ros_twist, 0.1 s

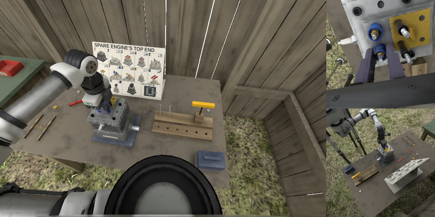R 586 234 221, 2 2 -100, 99 -16 2, 20. Base. Head 0 54. Camera 243 0 695, 59 0 -81, 0 -100 0

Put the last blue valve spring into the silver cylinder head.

twist: {linear: {x: 0.000, y: 0.000, z: 0.000}, angular: {x: 0.00, y: 0.00, z: 0.00}}
gripper: {position: 0.035}
cmd_vel: {linear: {x: 0.000, y: 0.000}, angular: {z: 0.00}}
head: {pan: 0.00, tilt: 0.00}
